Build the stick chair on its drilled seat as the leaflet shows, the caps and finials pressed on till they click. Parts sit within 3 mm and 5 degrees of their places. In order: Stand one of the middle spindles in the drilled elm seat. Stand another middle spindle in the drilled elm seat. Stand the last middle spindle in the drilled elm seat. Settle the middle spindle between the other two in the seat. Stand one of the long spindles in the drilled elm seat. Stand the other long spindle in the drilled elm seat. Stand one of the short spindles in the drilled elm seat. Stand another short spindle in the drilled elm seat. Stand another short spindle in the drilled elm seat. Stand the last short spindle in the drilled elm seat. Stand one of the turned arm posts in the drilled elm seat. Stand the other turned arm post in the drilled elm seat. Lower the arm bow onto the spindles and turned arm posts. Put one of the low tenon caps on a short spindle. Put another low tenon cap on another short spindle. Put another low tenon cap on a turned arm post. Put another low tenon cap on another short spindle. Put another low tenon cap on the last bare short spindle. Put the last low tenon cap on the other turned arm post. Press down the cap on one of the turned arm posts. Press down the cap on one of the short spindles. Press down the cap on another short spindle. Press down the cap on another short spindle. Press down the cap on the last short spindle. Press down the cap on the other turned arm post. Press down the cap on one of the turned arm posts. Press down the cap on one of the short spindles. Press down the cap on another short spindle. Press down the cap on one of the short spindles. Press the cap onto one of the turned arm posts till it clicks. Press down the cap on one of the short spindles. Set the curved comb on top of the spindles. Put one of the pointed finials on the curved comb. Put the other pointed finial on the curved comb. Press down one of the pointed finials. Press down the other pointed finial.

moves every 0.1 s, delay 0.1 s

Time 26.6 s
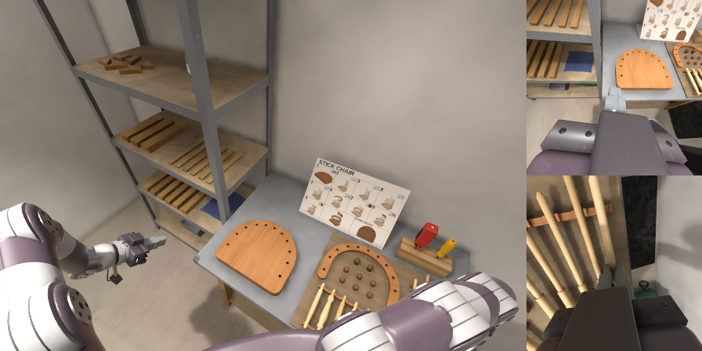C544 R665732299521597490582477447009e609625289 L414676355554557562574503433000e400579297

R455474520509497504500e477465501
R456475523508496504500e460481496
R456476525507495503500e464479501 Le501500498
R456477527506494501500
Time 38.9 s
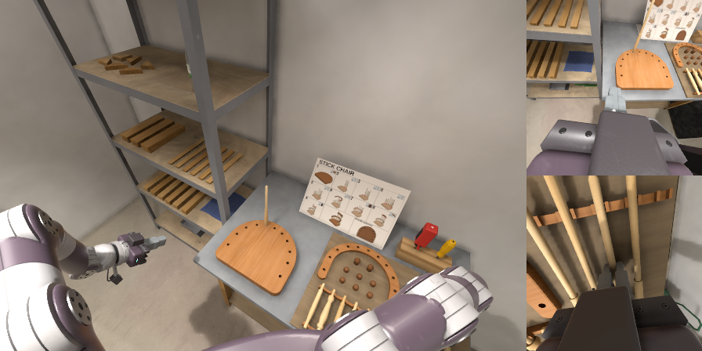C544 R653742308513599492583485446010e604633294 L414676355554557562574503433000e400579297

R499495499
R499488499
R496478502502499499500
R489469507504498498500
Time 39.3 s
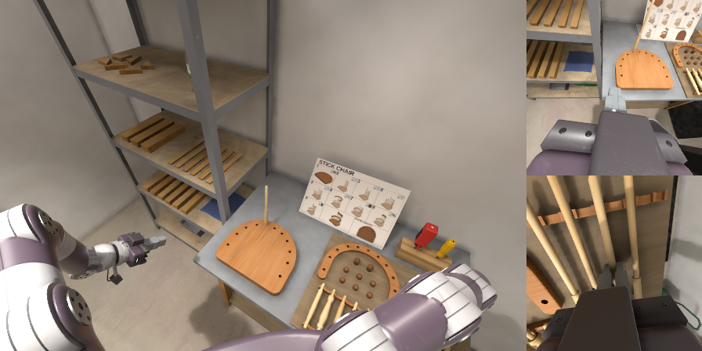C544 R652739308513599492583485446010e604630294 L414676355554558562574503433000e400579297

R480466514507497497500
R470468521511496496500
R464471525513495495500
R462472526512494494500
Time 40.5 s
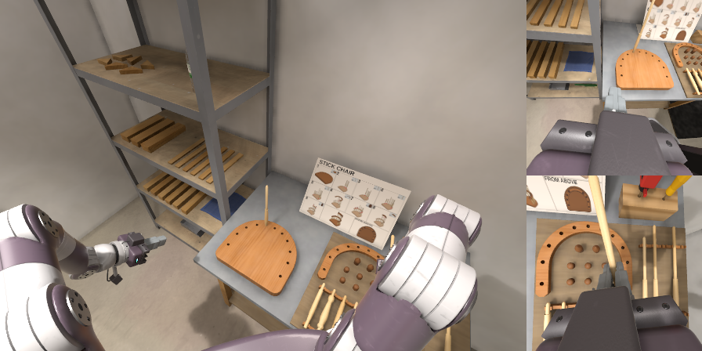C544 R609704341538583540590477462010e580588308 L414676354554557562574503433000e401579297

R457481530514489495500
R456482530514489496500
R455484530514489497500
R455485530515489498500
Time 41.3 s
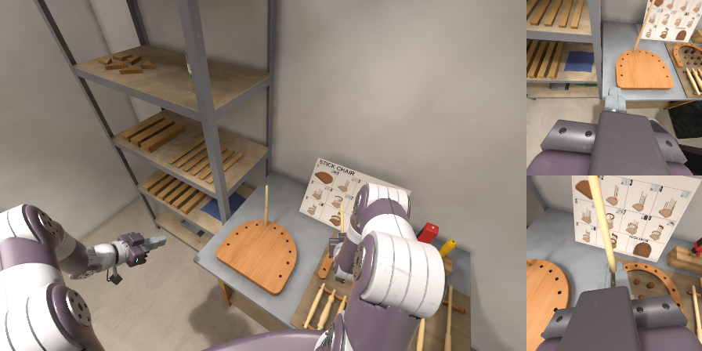C544 R572691366528557578596479481010e555590318 L414676354554557562574503433000e401579296

R452490529515488503500
R452491528515488503500
R452493528515489504500
R452494528515489505500
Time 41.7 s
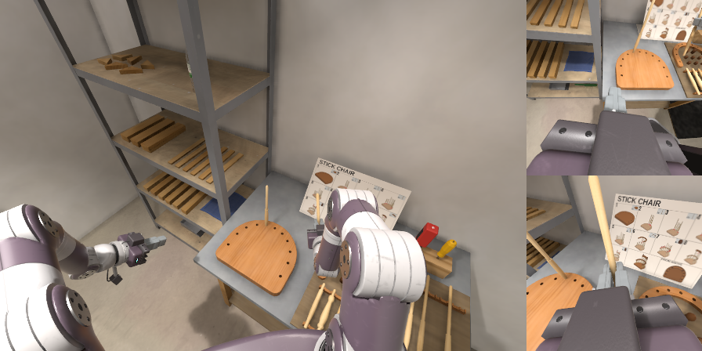C544 R549687381511536593599486494010e544596322 L414676354554557562574503433000e401579296

R452496527515489506500
R452498526514490506500
R453500526513491506500
R454502526512491507500
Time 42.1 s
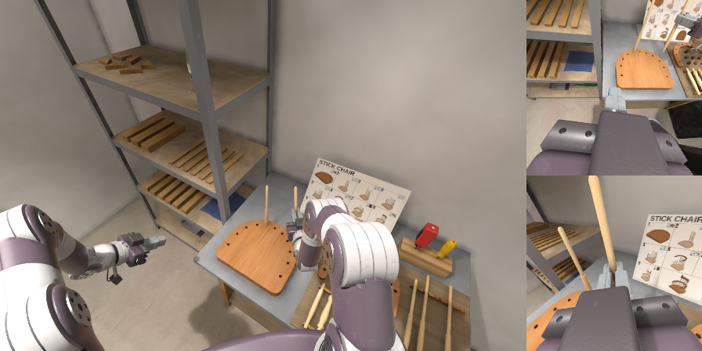C544 R528686394494515599600494507010e534608325 L414676354554557562574503433000e401579296

R461504527510492506500
R473508528507494504500
R484510524504497502500
R494509514501499501500
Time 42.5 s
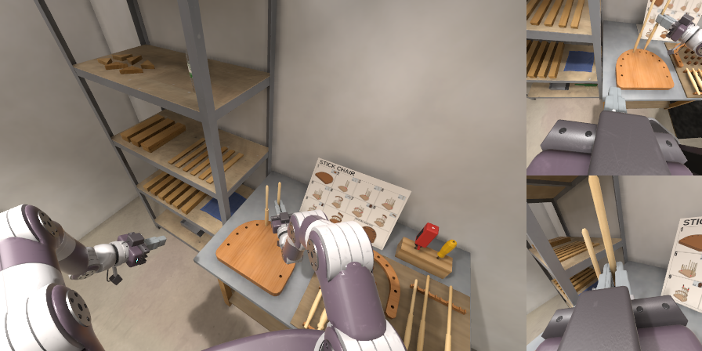C544 R514688407484500599599499516010e527622328 L415676354554557562574503433000e402579296

R499506505
hold
R500500500
hold
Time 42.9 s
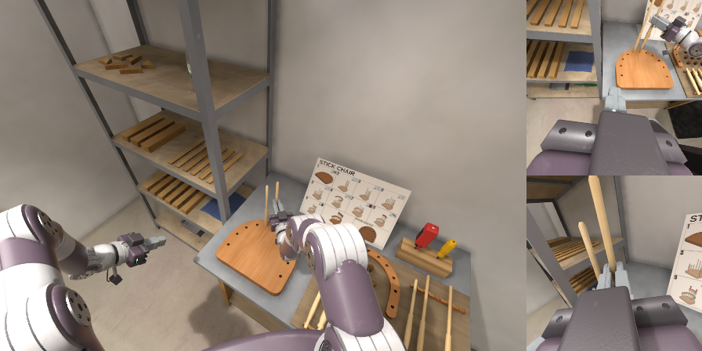C544 R513691409484500599599500516010e526627328 L414676354554557562574503433000e401579296

hold
R501499499
hold
R502499499
hold
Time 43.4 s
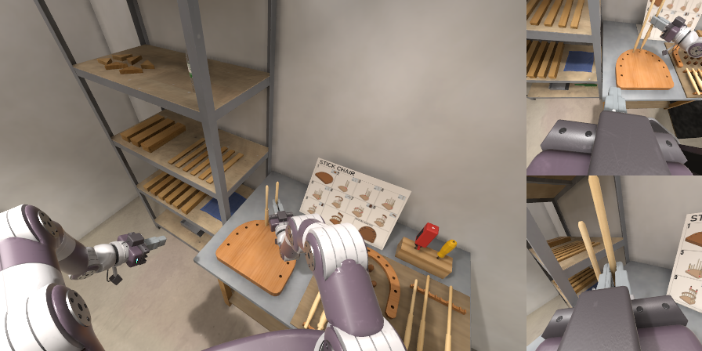C544 R513691409484500599599500516010e526627328 L414676354554557562574503433000e401579296

hold
hold
R501502499
R502506499
R502508499
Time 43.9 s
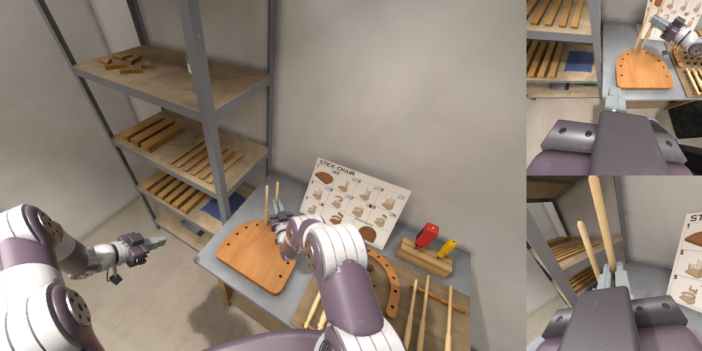C544 R513691410484500599599500516010e526627328 L414676354554557562574503433000e401579296

R501509499
R501512499
R501513499
R501513498
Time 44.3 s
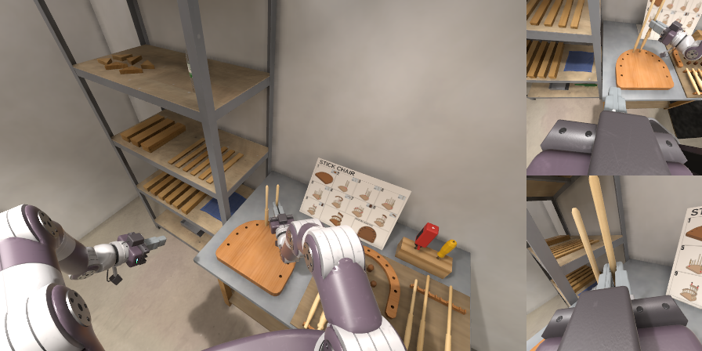C544 R513696410484500599599500516010e527632328 L414676354554557562574503433000e401579296

R501510498
R501505498
hold
hold
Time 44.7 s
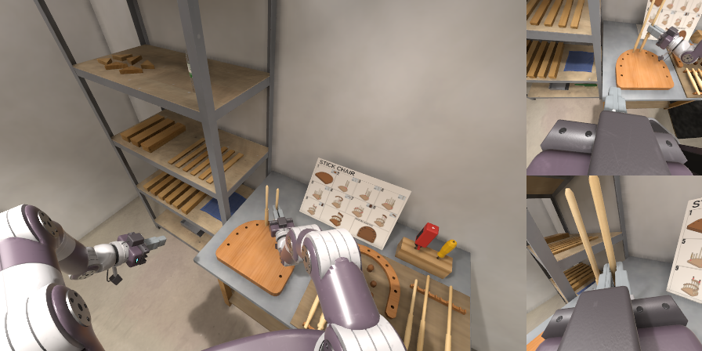C544 R513701410484500599599500516010e527637327 L414676354554557562574503433000e401579296

R500500499499500500515
hold
hold
hold
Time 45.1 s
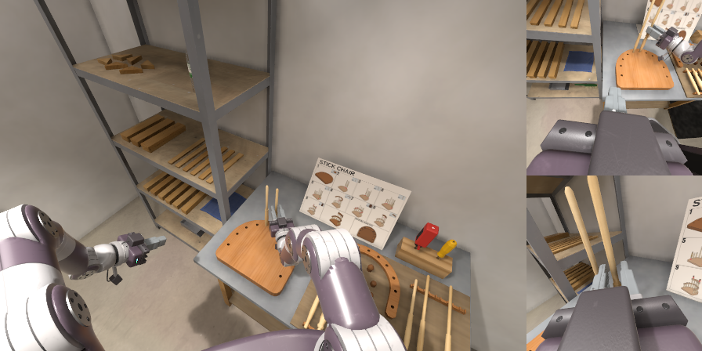C544 R513701410484500599599500516025e527637327 L414676354554557562574503433000e401579296

R501499498
R502498492
R505498485
R512499475498501498500
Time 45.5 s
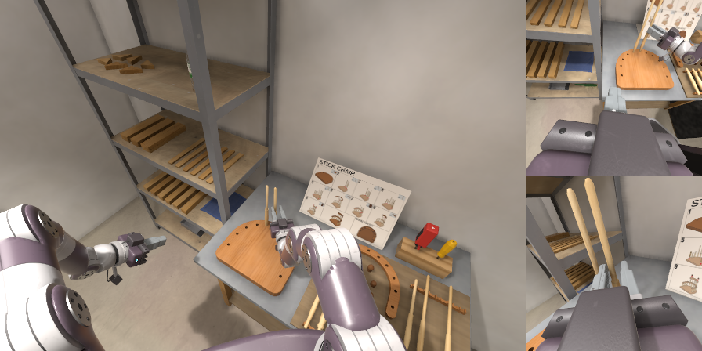C544 R513701408484500599599500516025e527636327 L414676354554557562574503433000e401579296

R521500469495503497500
R532502470491506496500
R540504474488508495500
R545504479486509495500
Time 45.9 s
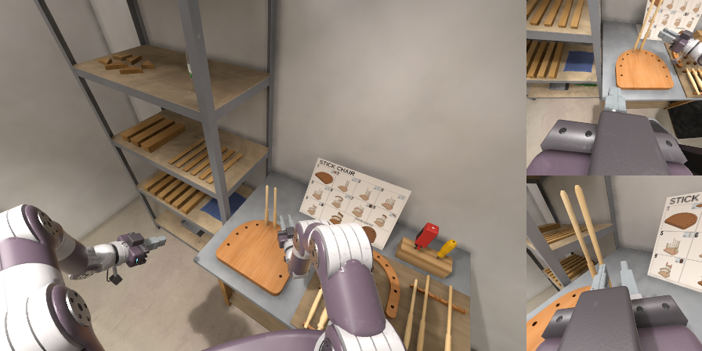C544 R524702395490512599599496510025e530629326 L415676354554557562574503433000e401579296

R547505481485509495500
R547506482486509495500
R547506482486510496500
R548506481485510497500
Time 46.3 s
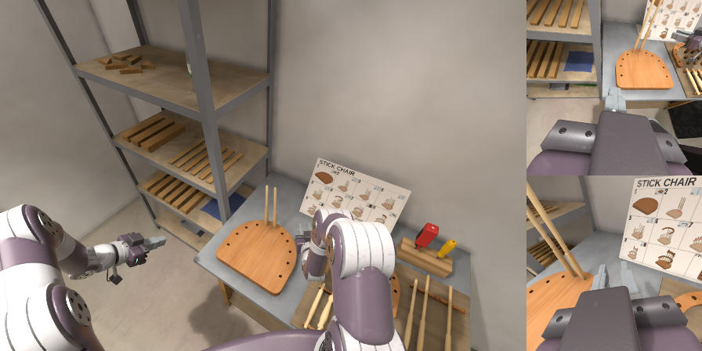C544 R544704386505534594600490499025e540618326 L414676354554557562574503433000e401579296

R547507481485510498500
R547508480484511498500
R547508479484511499500
R546508477484510500500
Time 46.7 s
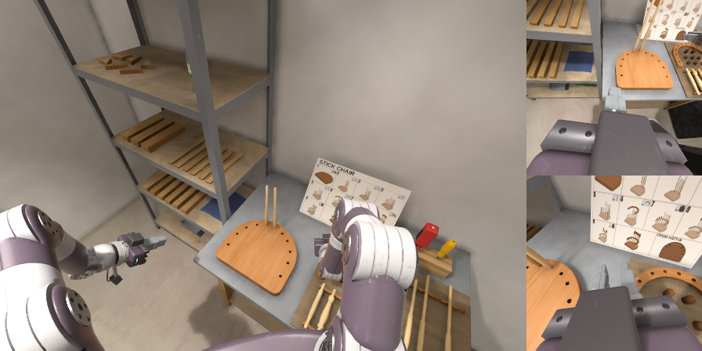C544 R564708377519554582598486486025e551609325 L414676354554557562574503433000e401579296

R546508476484510501500
R545508475484510502500
R545509473485510502500
R544510471485510503500
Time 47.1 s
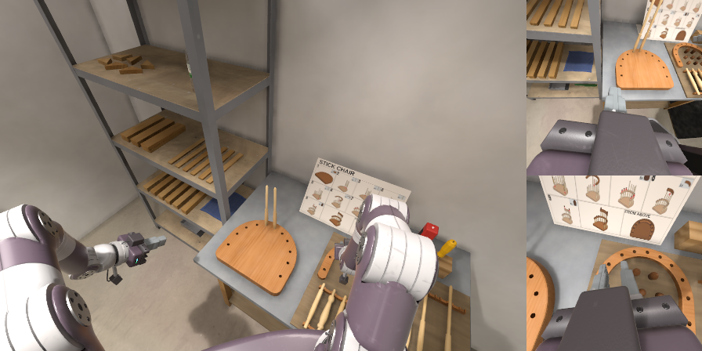C544 R581711368527570566596484478025e562602322 L414676354554557562574503433000e401579296

R543510470484510504500
R542510468485510505500
R541511467485510506500
R540511465485510508500
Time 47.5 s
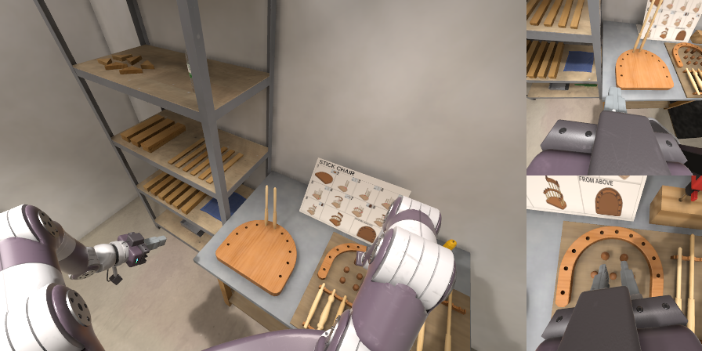C544 R602717353530586542593484467025e574600317 L414676354554557562574503433000e401579296

R538511464486510509500
R537512463487509509500
R537512462487509509500
R537512462487509510500e530513486
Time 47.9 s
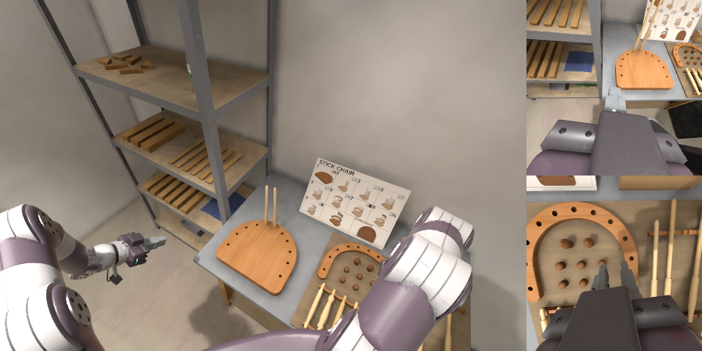C544 R618723338521596520590490457025e587601311 L414675354554557562574503433000e401579296

R537513462488509511500e532518486
R535514465490508509500e525524484 Le501501500
R529515471491506507500
R518513482493504505500
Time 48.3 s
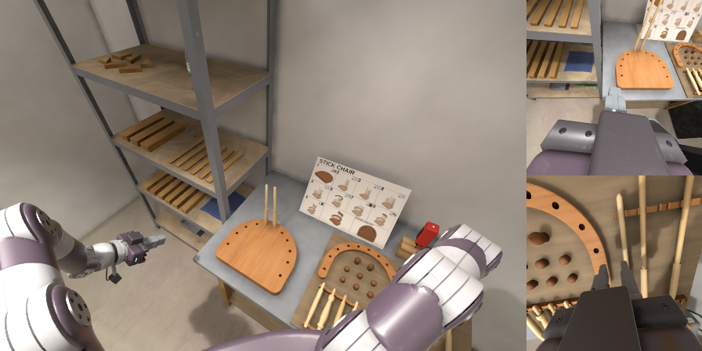C544 R632728323507600503585495447025e599607304 L414674354554558562574503433000e401578296

R508510491
R503505496
hold
hold
